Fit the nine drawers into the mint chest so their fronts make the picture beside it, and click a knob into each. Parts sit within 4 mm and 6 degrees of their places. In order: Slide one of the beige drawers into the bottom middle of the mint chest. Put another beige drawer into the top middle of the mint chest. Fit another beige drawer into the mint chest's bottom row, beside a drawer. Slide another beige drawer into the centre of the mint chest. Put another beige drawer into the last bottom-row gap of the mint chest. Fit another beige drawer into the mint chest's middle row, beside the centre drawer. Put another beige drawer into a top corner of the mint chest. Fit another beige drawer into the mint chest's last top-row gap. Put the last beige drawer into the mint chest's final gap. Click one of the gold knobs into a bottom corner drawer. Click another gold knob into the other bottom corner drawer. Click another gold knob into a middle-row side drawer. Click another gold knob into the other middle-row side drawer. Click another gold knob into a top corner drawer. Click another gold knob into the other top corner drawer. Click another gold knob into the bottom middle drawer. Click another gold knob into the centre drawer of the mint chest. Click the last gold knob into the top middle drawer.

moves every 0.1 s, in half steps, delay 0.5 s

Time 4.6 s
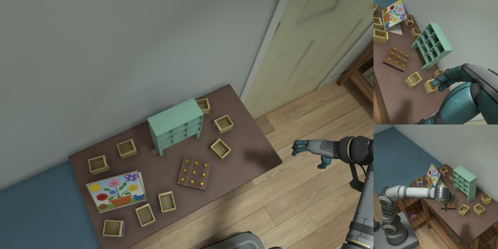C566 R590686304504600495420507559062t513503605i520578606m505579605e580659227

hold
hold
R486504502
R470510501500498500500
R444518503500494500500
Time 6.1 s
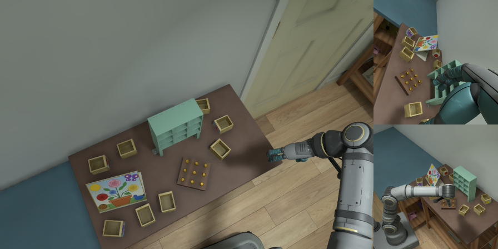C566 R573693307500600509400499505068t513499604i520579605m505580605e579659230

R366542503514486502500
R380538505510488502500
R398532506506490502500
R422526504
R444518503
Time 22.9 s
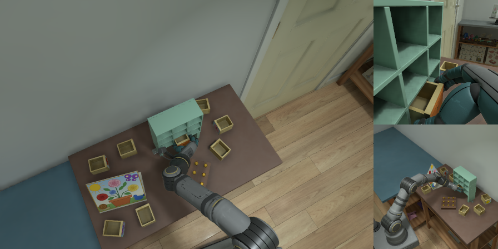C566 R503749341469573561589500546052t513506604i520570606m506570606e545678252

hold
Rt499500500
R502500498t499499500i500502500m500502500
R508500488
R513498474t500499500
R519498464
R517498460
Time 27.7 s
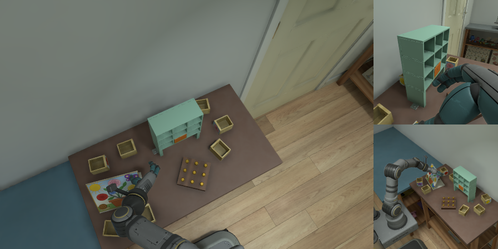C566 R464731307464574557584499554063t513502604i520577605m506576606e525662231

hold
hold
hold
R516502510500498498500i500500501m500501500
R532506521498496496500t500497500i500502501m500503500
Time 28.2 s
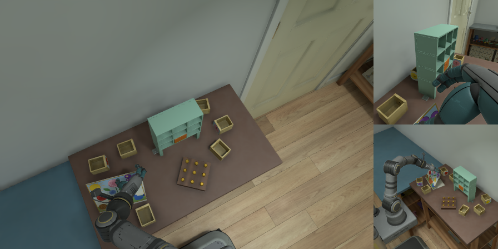C566 R457730305463574556583500556063t513502604i520577605m506576606e515662230

R553508531498492492500
R573510540496488486500i500502500
R597510548496482480500
R615512555497478474500
R629512559497476470500
R633514561497476466500
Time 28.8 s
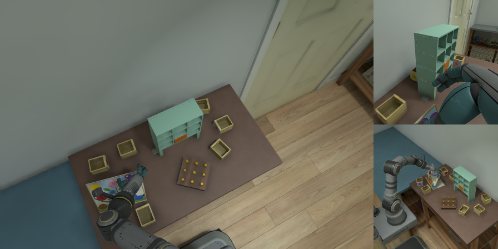C566 R458731306463575555582499557064t513501604i520578605m506577606e516662230

R635518561497474462500
R633522563499474460500
R629526563497472458500
R623530565497472456500
R617534567493468452500
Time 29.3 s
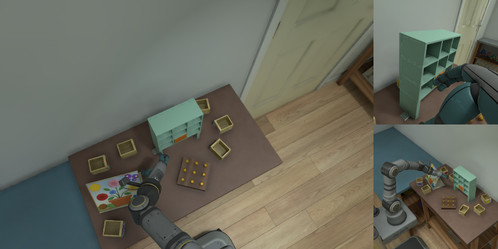C566 R479734316468581549573488568068t513499604i520580606m506579606e524659227

R610538571491466450500
R602542576485460446500
R592546582479454444500
R578546584475450443500
R562546583473448445500
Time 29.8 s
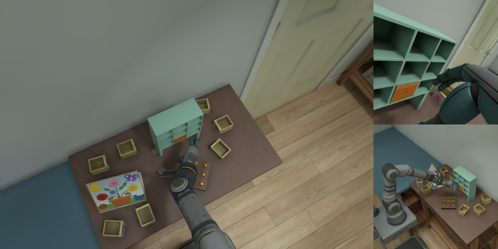C566 R505738328483589542554472580068t513499604i520580606m506579606e528659229

R540540581473448447500
R522534575475448449500
R504524566479452454500
R499520554483458460500
R495516538487468468500
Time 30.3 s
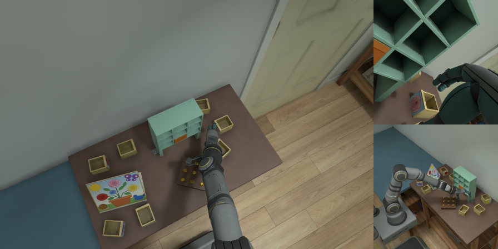C566 R531749345512595529510469595068t513499604i520580606m506579606e528665244

R495512524493476476500
R498506512496486486500
hold
R500500502500498498500
hold
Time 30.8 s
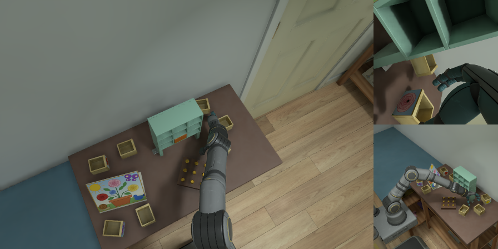C566 R537756360535591521470490595068t513499604i520580606m506579606e519678259

hold
R504514502
R510528504
R516542508
R518548508t500504500i500498500m500498500
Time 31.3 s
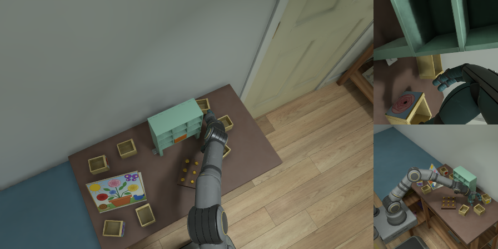C566 R537758364545587522456500590068t513499604i520580606m506579606e517682262

R518546508t500506500i500496500m500496500
R514538506i500496500m500495500
R508524504t500506500i500496500m500495500
Rt500506500i500496500m500495500
Ri500496500m500495500
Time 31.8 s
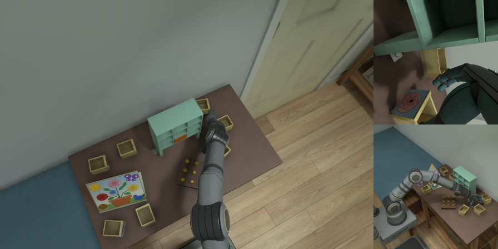C566 R538763365545587522456500590068t513499604i520580606m506579606e519683263

Rt500505500i500496500m500495500
Rt499500500i500496500m500499500
Ri500496500
Rt500501500i501500500m500499499
Rt501510500i500498500m500495499
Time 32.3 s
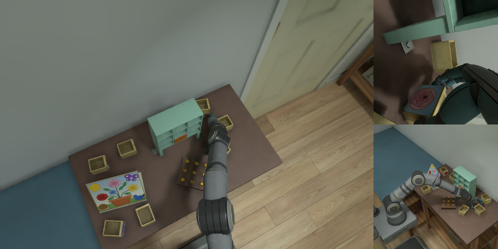C566 R541769366545587522456500590053t513507604i520574605m506572606e523686267

Rt502519498i500494499m500492498
Rt502523497i499491499m499489498
Ri499490499
Ri499489499m499488498
Rm500488498
Rt501521496
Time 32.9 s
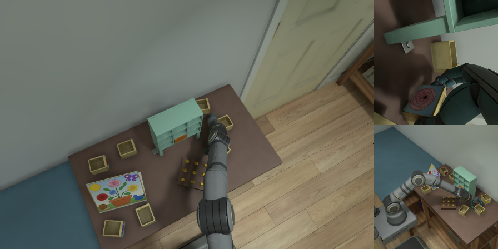C566 R541769366545587522456500590051t512508604i520571605m506571605e523686267

hold
R502496500
R502484500
R502466498498496500500
R502446486492484498500
R505432470484470496500
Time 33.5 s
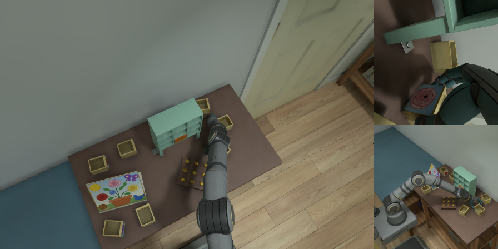C566 R541769366545587522456500590048t513510605i520570605m505570605e523686267

R501422444478452497500e539440455
R494418420476436499500e549432441
R480418404480424502500e552430431
R466420399486416504500
R450424403490412506500
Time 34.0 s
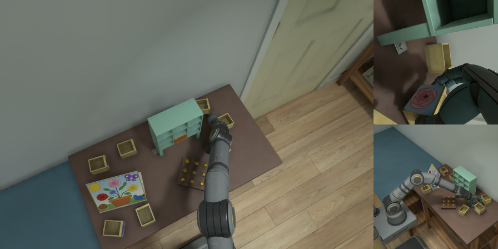C566 R541763365544587522451503587048t513510604i520570605m505570605e523684265

R440426409494410508500
R430428414500410508500
R424428420504410510500
R420430430508412512500
R419436442512416514500
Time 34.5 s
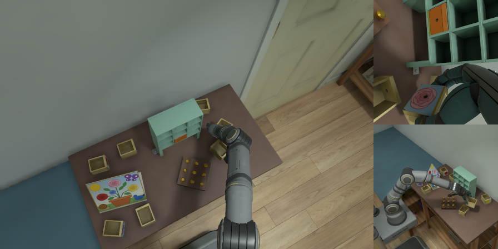C566 R538747349534590528419513556048t513510604i520570605m505570605e533670252

R429446460514426516500
R440458479514438516500
R458474501510458512500
R472488515506476508500
R486496516
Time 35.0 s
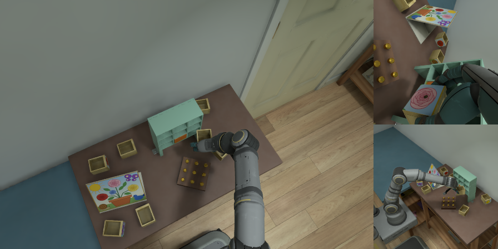C566 R521730330501590543401507487048t513510604i520570605m505570605e537663242

hold
hold
hold
hold
R496498510
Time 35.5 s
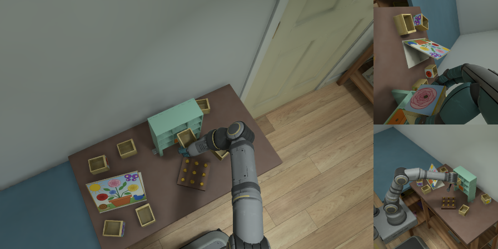C566 R509723328477586546411501453048t513510604i520570605m505570605e537664244

R492496518498500498500
R487498524
R485500528
R483500532
R481500538
R481500538
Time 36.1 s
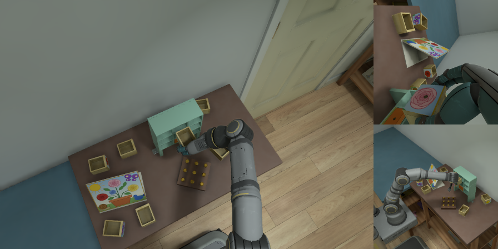C566 R508723329476585546412501453048t513510604i520570605m505570605e537665245

R483500536t501516498i499492500m500491499
R485500530t500506500i500497500m500497500
R489500522t500499500i500501500m500501500
R494500512t500499500i500501500m500501500
R498498506t500499500i500502500m500502500
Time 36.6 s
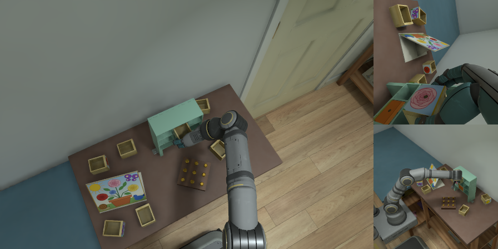C566 R505723335477586545412501453048t513510604i520570605m505570605e536669251

hold
hold
hold
Rt500496500i500503500m500503500
Rt500495500
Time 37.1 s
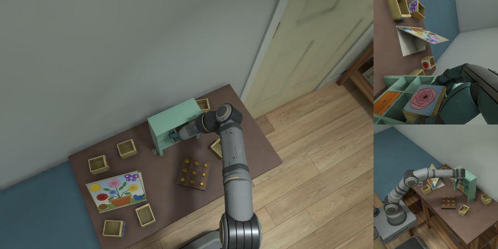C566 R502723341477586545412501453052t513508604i520572605m506572605e535673256

Rt500496500
hold
R502500498t500498500i500502500m500502500
R506500488i500501500
R511500476t500499500i500501500
R517500466
R521500464
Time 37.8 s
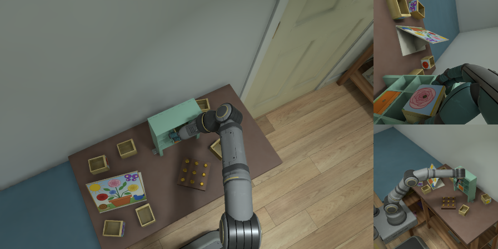C566 R502723341477586545412501453060t513503605i520575605m506575605e535673257

R527502477
R532506497498502500500
R530508517
R523508531496504500500
R507504536
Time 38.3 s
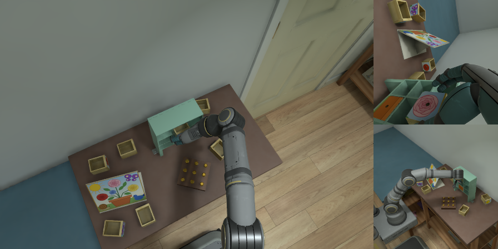C566 R504723337477586546412501453062t513502605i520576605m506577605e536670254

R495502536
R487500532
R487500526
R490500518
R494500512
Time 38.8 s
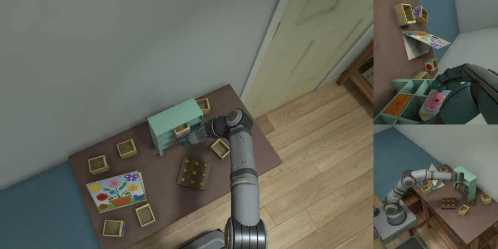C566 R510724338477587545411500454062t513502605i520576605m506577605e537670253

hold
hold
Rm499500500
hold
hold
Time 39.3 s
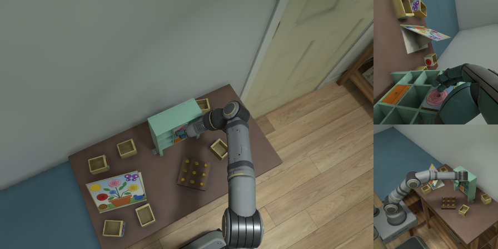C566 R508725344478587544411500455062t513502605i520576605m506577605e537675259

R502498494t500497500i500503500m499504500
R506500484
R509502472498500500500
R503506460492500498500m500501500
R483516442482500492500
R458530423472502487500
R434542406464502483500
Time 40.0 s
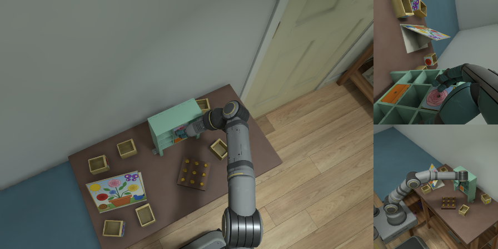C566 R508724343478587545411500455065t513501605i520578605m505578605e537676260

R420552396460502481500e459480467
R414556390456502481500
R413560388456502481500
R415560386458502481500
R413560386460502481500
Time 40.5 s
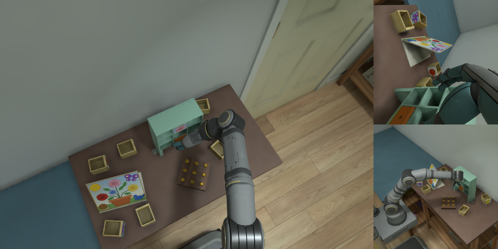C566 R505728331482592535410500456068t513499605i520579605m505580605e536670254

R415560388464502481500
R414558392466504483500
R424554402470504485500
R436550417474502487500
R453542437480502492500
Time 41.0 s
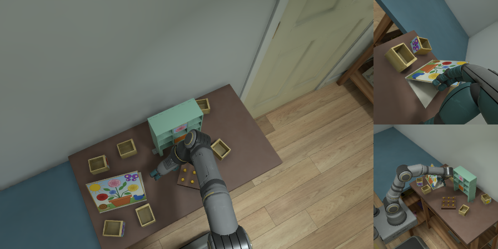C566 R488740309495600508410499457068t513499605i520579605m505580605e528667247

R467536457486502494500
R483522478
R492510490496500498500
hold
hold
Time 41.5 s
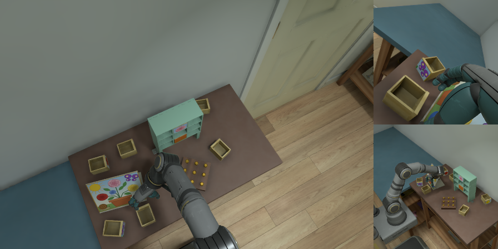C566 R470753284508598482409500460068t513499605i520579605m505580605e521668246

hold
R504524498500500502500
R508548494t500502500i500497500m500497500
R508562490t500505500i500495500m500495500
R508560488i500495500
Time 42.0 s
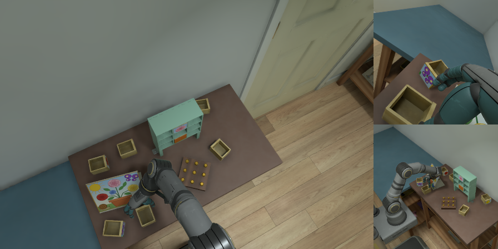C566 R466757279511597477408500460068t513499605i520579605m505580605e518669248

R504540492t500504500i500495500m500495500
Rt500504500i500495500m500495500
Rt500505500i500495500m500495500
Ri500495500m500495500
Rt500504500i500495500m500495500
Rt500499500i499500500m500495500
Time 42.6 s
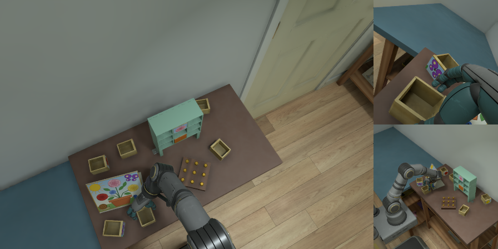C566 R467766278510597476408500460061t513502605i520575605m505576605e517672251

Rt500504500i500499500m500499500
R502496500t500513499i500495500m500496499
R502484500t501522498i500491499m500493498
R504470500500504500500t501522497i499490499m500491498
R514462502500516500500t502522497i499488499m500489498
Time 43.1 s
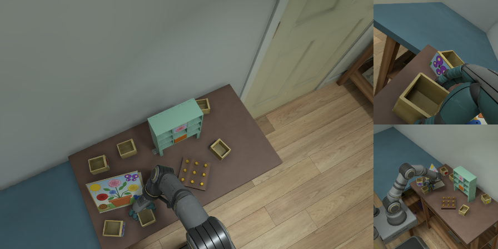C566 R468769277510597477408500460051t513506605i520569605m505570605e517673252

R528460503498532498500
R546458509496554496500
R558456517496570492500
R561460529496580488500
R559466543496584484500
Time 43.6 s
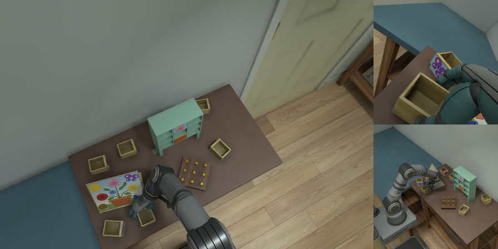C566 R468767277510597477408500461048t513508605i520569605m505569605e517671250

R547476555498588484500
R535482565500590486500
R524492571504590492500
R516498574508588496500
R510506574512588500500
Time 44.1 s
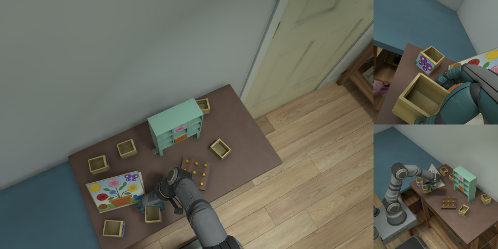C566 R477758280503596472400503500048t513508605i520568606m505569605e525663240

R506512576512586504500
R504520576512586506500
R504526576512586508500
R504534570510582506500
R503540560508574506500
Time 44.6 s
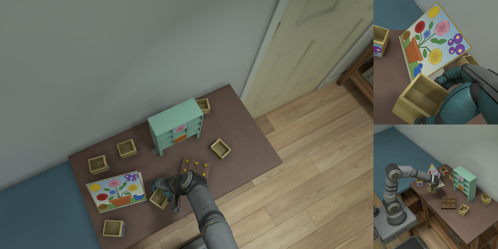C566 R484754294493596474422511562048t513508605i520568606m505569605e529660232

R501540544506558502500
R501538526504542500500e467516527
R500532512502524500500e485512524
R502526504e503510524
R500520502e510508520
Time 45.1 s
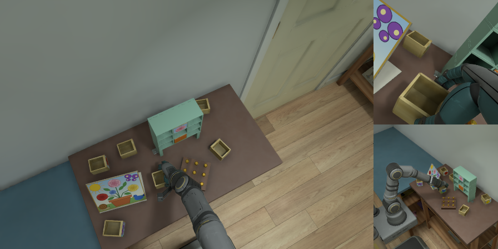C566 R485759310477597492476502597048t513508605i520568606m505569605e526661235

R500516500e510506516
Re506504512
R500504500500500500500
hold
hold
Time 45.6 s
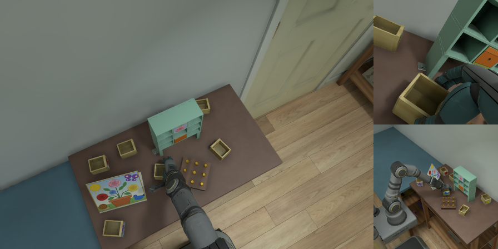C566 R486767317475597502506500600048t513508605i520568606m505569605e520665240

Rt501517498i499491499m500492498
Rt500506500i500497500m500497500
Rt500499500i500501500m500501500
Rt500499500i500501500m500501500
Rt500498500i500502500m500502500
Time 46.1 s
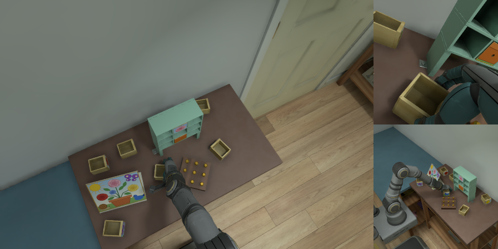C566 R485769317475597502506500600048t513508605i520568606m505569605e521665243

Rt500498500i500503500m500502500
Rt500497500i500504500m500504500
hold
Ri500503500m500504500
R502500502500500502500t500498500i500503500
R502500502500500504500t500499500
R504500500500500506500
R504500500500500508500
R506502500500500512500
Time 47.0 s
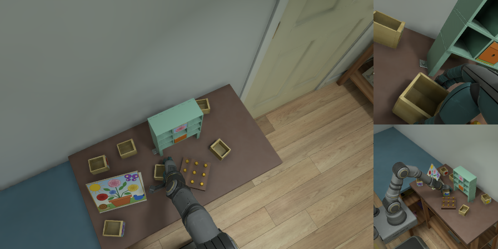C566 R485769317475597502506500600058t513504605i520574606m505574606e521665243

R508502500500500514500
R510502500500500518500
R508500500502500520500
R508500500501498524500
R510500500501498526500
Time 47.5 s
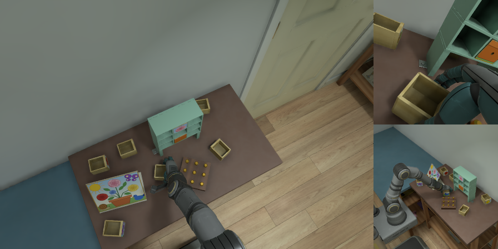C566 R486769317471596502506500600061t513502605i520576606m505576606e524665244

R512500500501498528500
R512500500501500530500
R512502500501500532500
R512502500501500530500t500502500i500498500m500497500
R512500500501500526500t500504500i500496500m500495500
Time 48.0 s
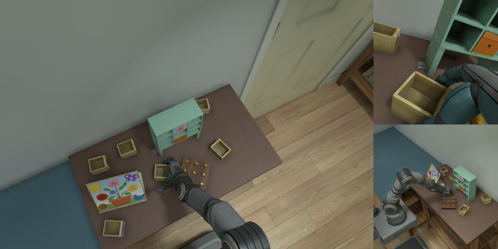C566 R487769316458591502506500600061t513502605i520576606m505576606e536667249

R508500500502500520500t500504500
Rt500504500i500496500m500495500
Rt500504500i500496500m500495500
R500500500500498502500t500504500i500496500m500495500
Rt500499500i500496500m500500499
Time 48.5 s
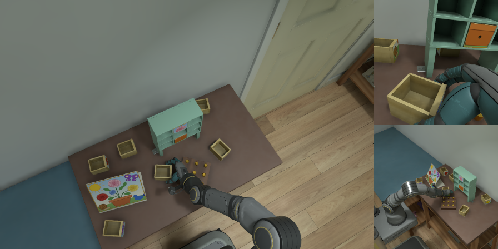C566 R489769316441580503506500600061t513503605i520576606m505575606e557675254

Ri500499500
Rt500508500i499498500m500496499
Rt501517499i499494500m500492499
R500498500t501523497i499491499m500489498
R500486500500502500500
